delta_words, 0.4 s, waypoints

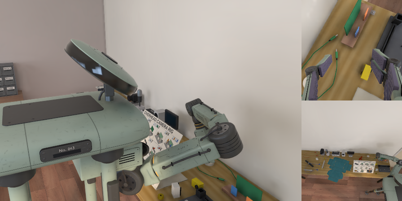R 296 629 1099, 37 90 -25, -60 3 -80, 85. Base. Camera 796, 0 31 95, 100 0 0

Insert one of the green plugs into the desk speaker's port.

R right 23 down 91 away 73 tipnear 2 ccw 4 close 52
